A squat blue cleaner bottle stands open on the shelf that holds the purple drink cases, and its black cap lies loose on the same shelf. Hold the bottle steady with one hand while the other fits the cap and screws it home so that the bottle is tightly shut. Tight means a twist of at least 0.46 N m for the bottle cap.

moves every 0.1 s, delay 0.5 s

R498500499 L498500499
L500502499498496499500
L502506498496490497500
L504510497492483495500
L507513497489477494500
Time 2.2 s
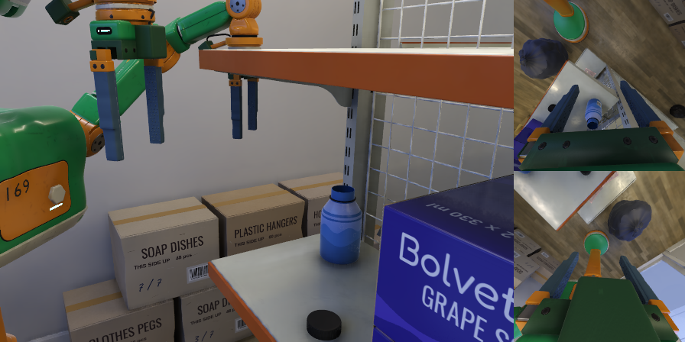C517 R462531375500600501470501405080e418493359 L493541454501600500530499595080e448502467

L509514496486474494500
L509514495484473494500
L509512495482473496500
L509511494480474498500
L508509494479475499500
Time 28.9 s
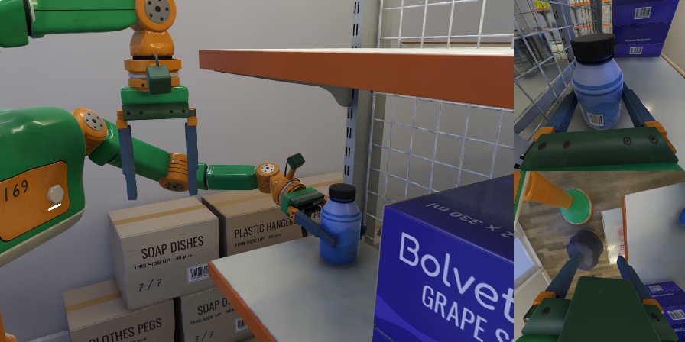C517 R466550385500600500598500520070e424498357 L542583422561524424422500438071e454568470

L490496506
L487494512
L485494517
L482493521
L479492524e482491522
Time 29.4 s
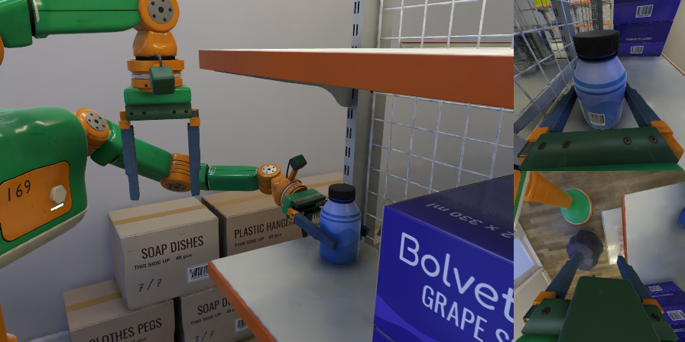C517 R467550385500600500598500520070e424498357 L543584422560524424422500438080e454568470

L477491526
L476490526
L479491522
L484493516
L489496510
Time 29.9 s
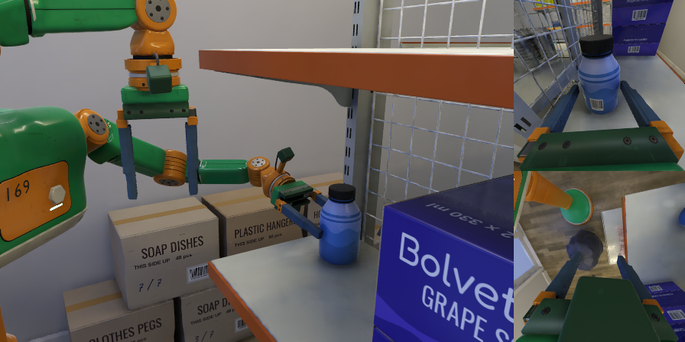C517 R467550385500600500598500520070e424497357 L536582430561524424422500438080e448567478

hold
L498499500
hold
hold
hold
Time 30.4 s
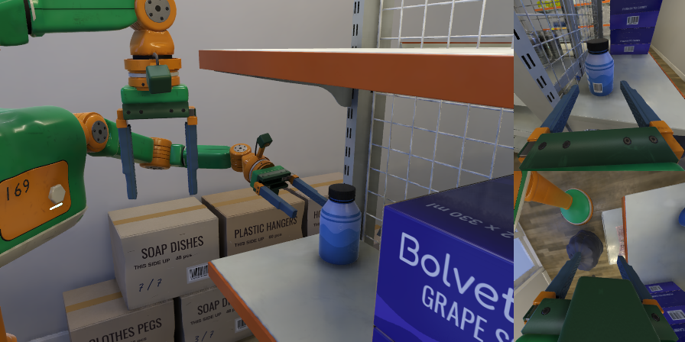C517 R466550385500600500598500520070e424497357 L526577443560524424422500438080e438561488

hold
hold
hold
hold
hold
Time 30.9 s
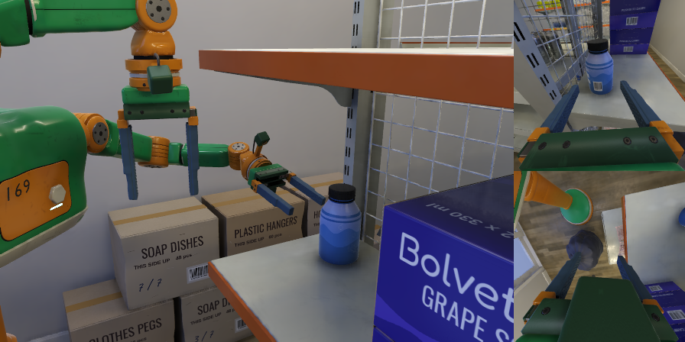C517 R467550385500600500598500520070e424497357 L525577444560524424422500438080e437561489

hold
hold
hold
hold
hold
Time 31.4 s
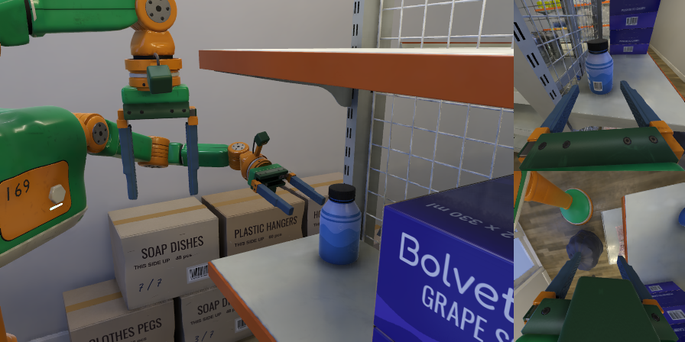C517 R467550385500600500598500520070e424497357 L525577444560524424422500438080e437561489

done
